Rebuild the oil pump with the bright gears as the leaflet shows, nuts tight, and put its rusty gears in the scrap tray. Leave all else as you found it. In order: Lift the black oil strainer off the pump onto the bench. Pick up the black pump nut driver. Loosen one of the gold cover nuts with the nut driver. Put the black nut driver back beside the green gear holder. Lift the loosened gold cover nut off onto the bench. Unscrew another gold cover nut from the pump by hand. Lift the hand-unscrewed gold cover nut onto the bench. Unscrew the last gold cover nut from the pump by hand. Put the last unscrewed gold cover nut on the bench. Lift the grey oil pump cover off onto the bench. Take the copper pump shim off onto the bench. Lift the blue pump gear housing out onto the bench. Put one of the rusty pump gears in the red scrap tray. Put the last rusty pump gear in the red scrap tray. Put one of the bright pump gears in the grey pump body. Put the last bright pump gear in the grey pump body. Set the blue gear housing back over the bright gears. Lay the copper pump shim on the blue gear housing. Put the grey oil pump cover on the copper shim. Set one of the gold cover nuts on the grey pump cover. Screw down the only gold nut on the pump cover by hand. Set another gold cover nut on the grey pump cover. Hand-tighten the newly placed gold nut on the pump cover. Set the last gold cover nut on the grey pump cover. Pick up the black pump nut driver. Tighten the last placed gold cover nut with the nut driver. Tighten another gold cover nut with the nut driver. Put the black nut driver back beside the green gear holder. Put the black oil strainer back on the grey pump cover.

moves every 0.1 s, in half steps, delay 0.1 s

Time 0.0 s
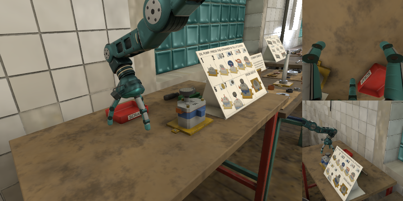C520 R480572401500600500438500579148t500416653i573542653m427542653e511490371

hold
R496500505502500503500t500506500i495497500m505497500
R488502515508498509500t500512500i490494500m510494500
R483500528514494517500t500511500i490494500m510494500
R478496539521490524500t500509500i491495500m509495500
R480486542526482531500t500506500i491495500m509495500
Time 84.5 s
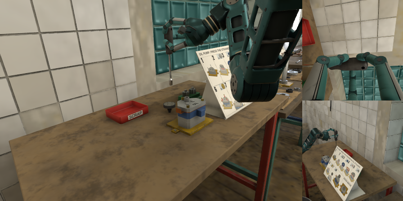C520 R512505439424507565534419549030t500480649i517510650m474515650e555535367

Rt498511495i469496483m542483471 B566500499
Rt498511495i469496483m542483471 B561500499
Rt498511495i469496483m542483471 B553500500
Rt498511495i469496483m542483471 B543500500
Rt498511495i469496483m542483471 B530500500
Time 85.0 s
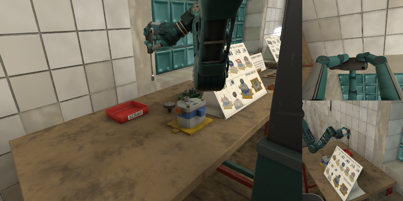C520 R495506465424508565534419549030t500480649i517510650m474515650e539535391

Rt498511495i469496483m542483471 B516500500
Rt498511495i469496483m542483471
Rt498511495i469496483m542483471
Rt498511495i469496483m542483471
Rt498511495i469496483m542483471
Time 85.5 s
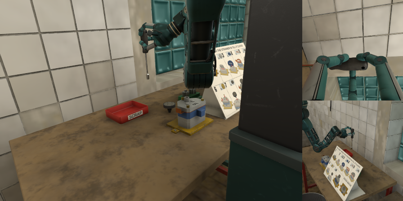C520 R492505468424507565534419548030t500480649i517510650m474515650e537535395

Rt498511495i469496483m542483471
Rt498511495i469496483m542483471
Rt498511495i469496483m542483471
Rt498511495i469496483m542483471
Rt498511495i469496483m542483471
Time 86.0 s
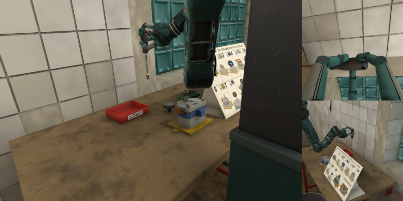C520 R492505469424507565534419548030t500480649i517510650m474515650e537535395

Rt498511495i469496483m542483471
R497504502t498511495i469496483m542483471
R490514507498498497500t498511495i469496483m542483471
R481526515498496494500t498511495i469496483m542483471
R474544525498496487500t498511495i469496483m542483471
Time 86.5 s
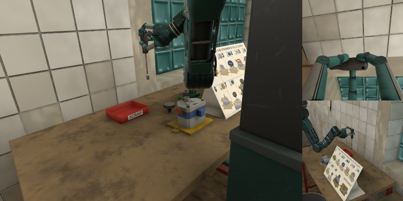C520 R491507470424509564532419549030t500480649i517510650m474515650e536534395

R470562537499496481500t498511495i469496483m542483471
R475580548504496471500t498511495i469496483m542483471
R483590557511494459500t498511495i469496483m542483471
R499592559517494450500t498511495i469496483m542483471
R513588554519492443500t498511495i469496483m542483471
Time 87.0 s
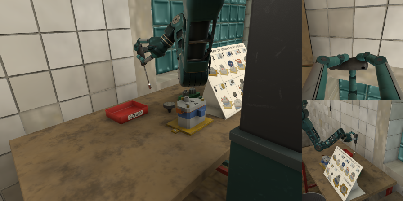C520 R485526481425524561509412547030t500480649i517510650m474515650e531532399

R524584546518490442500t498511495i469496483m542483471
R531576539516488441500t498511495i469496483m542483471
R536570531514484442500t498511495i469496483m542483471
R540566526511482442500t498511495i469496483m542483471
R543562521507480442500t498511495i469496483m542483471
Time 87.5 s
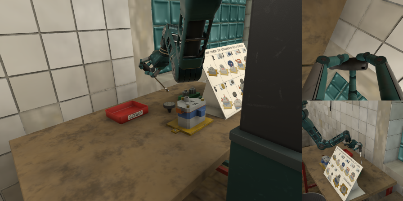C520 R492547491436550558460414531030t500480650i517510650m474515650e528530404

R547560516503480440500t498511495i469496483m542483471
R549554512500478442500t498511495i469496483m542483471
R551550507495476443500t498511495i469496483m542483471
R551546504489476445500t498511495i469496483m542483471
R549542501485476445500t498511495i469496483m542483471
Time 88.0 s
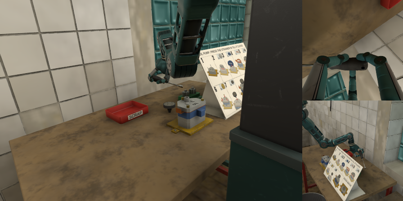C520 R505562495457578546419444518030t500480650i517510650m474515650e525526409

R547540497481474447500t498511495i469496483m542483471
R544538494478474450500t498512495i469496483m542483471
R537534490474476455500t498512495i469496483m542483471
R527528486471478461500t498512495i469496483m542483471
R520524484473482470500t498512494i469496483m542483471
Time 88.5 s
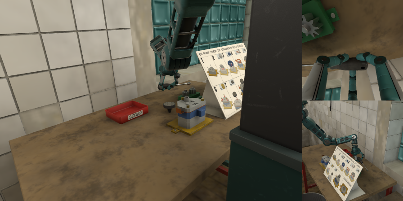C520 R517573492487597522401486504030t500480650i517510650m474515650e520519417

R515520483475486478500t498512494i469496483m542483471
R512518485480492485500t498512494i469496483m542483471
R508514487485494488500t498512494i469496483m542483471
R506516491492496491500t498511494i469496483m542483471
R503518493t498511494i469496483m542483471
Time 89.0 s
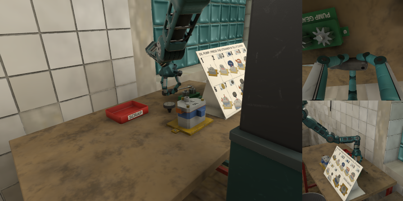C520 R520578488501600502400501495030t500480650i517510650m474515650e517513422

R501520497t498511494i469496483m542483471
R500518500t498511495i469496483m542483471
R500516500t498511495i469496483m542483471
R500512500t498511495i469496483m542483471
Rt498512495i469496484m542483471
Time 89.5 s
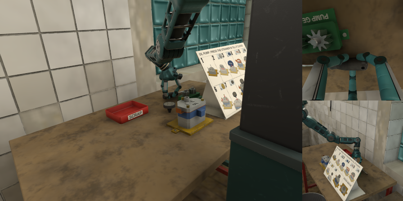C520 R521583488502600502400502495030t500480650i517510650m474515650e517513423

Rt498512495i469496484m542483471
Rt498512495i469496483m542483471
Rt498512494i469496483m542483471
Rt499508496i477496489m532485482
Rt500502499i493499498m511496497
Rt500499500i501500500m500500501
R500500500t500499500m499500500
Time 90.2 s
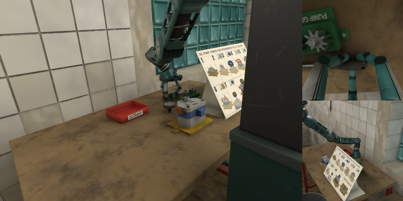C520 R521583488502600502400503495032t500480650i518510650m473516651e517513423

Rt500498500i502501500m500500499
Rt500497500i502501500m500500499
Rt500490501i508505501m496502500
Rt500488502i512507502m493504501
Rt500490502i512507502m493504501
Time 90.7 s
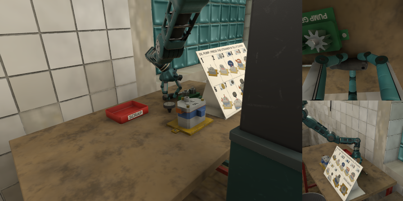C520 R521583488503600502400503495043t500472651i523513651m469518651e517513423

Ri506504501m497502501
Rt500497500m501500500
Rt500498500m503498500
Rm504498500
hold
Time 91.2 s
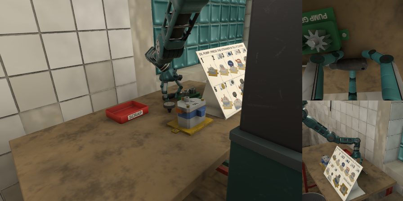C520 R521583488502600502400503495058t500464652i531518652m466520652e517513423

hold
R500492500t500497500i503501500m498501500
R500484500m498501500
R500472500
R502464499
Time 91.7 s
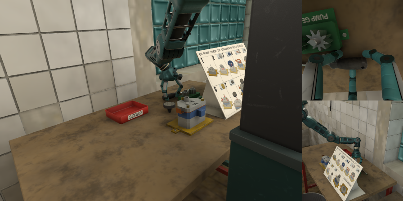C520 R521581488502600502400503495061t500461652i534519652m466519652e517513422

R500458500
R500458500
R500464500
R500472500
R500480500
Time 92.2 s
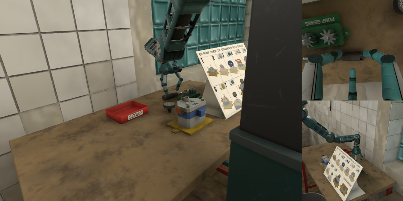C520 R521571488502600502400503495062t500461652i534520652m466520652e517514421

R500486500
hold
R500498500
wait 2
Rt500497501i502501501m498501501
Rt500487504i511506503m489507503
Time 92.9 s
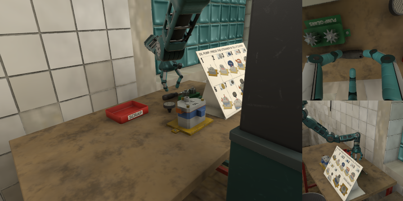C520 R521569488502600502400503495062t500460652i534520652m466520652e517514421

Rt500472504i525514503m475515503
Rt500465501i533519500m467519500
Rt500471497i528516497m472516497
Rt500481496
Rt500490497i507504498
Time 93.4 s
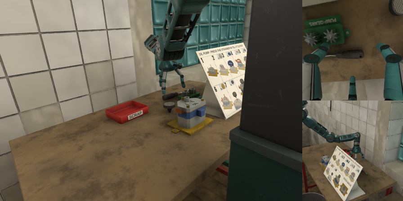C520 R521569488502600502400503495145t500419654i570541653m430541653e517514421

hold
hold
Rt500501500
R497500499t500512500i495497500m505497500
R494498499t500514500i490494500m509495500
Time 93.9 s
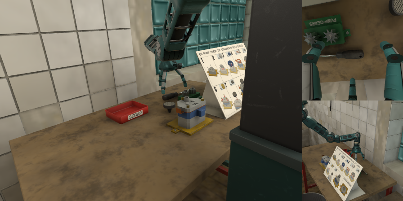C520 R521569488502600502400503495148t500418653i572541653m429541653e517514421

R492496498498498501500t500511500i490494500m510494500
R491496497t500507500i491495500m509495500
R488496496500498500500t500505500i491495500m509495500
R487496495500496500500t500505500i491495500m509495500
R485496496t500505500i491495500m509495500
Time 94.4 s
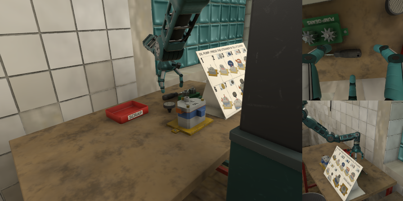C520 R518568487502600502400502493114t500433653i556532653m444532653e516514421

R484496494500496500500t500507500i491495500m509495500
R479494495500496500500t500507500i490494500m510494500
R478494493500496500500t500508500i490494500m510494500
R477492494500496500500t500508500i490494499m510494499
R476492492498496501500t500508500i490494494m510494494
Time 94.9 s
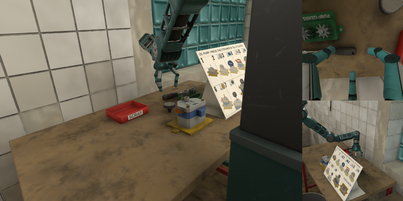C520 R513567485502600502401502489085t500444653i542524653m458524653e514515420

R473492492498494501500t500508500i490494489m510494489
R470490491498494501500t500509499i489494485m510494485
R469490490500494500500t500512493i490494489m510494489
R468490492500496500500t500512489i490494494m510494494
R467492491498496501500t500511487
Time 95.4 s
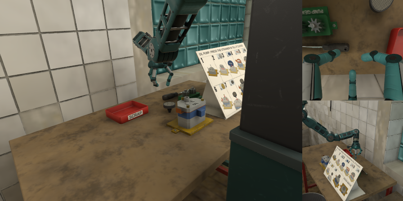C520 R505564483502600501401502485048t500461646i525515637m475515637e510515418

R470490491498496501500t500512490
R472490490498494501500i498499500m502499500
R473490492498494501500t500507498i499499500m501499500
R474492494t500505499
R474492494500496500500t500495503i497498499m503498499
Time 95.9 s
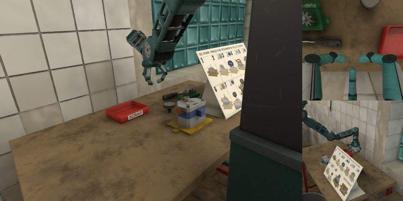C520 R498562481501600500402501481032t500474636i521512636m479512636e507514418

R477492494500496500500t500502500i499500500m501500500
R478492493500496500500
R479494495498496501500
R481494494498496501500
R484496494501496502500t500501500
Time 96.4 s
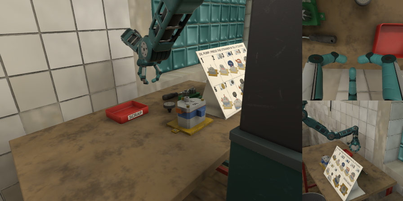C520 R492560480500600500403500477029t500476637i520511636m480511636e504513417

R485496496501496502500
R486496497500496500500
R486494497
R488498496500498500500
R492498498
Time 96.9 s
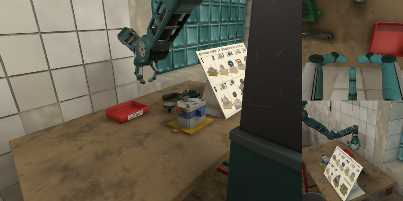C520 R489559479500600500403500475029t500477637i520511636m480511636e502513417

R494498499500498500500
R496498498
R496498498
R494498499
R494498499500498500500
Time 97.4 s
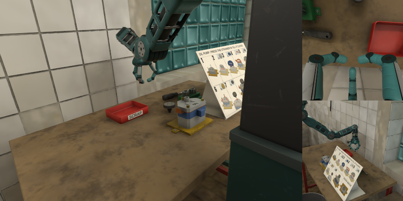C520 R487559478500600500403500474029t500477637i520511636m480511636e501513417

hold
hold
hold
R500496500
R500482500e500482500
R500468500e500466500
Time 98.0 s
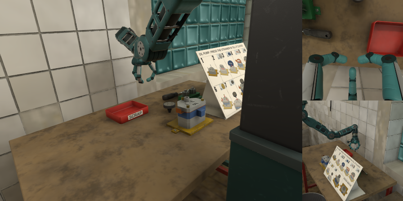C520 R487557478500600500404500473029t500477637i520511636m480511636e501512416

R500462500e500458500
R502470499e500468500
hold
hold
hold
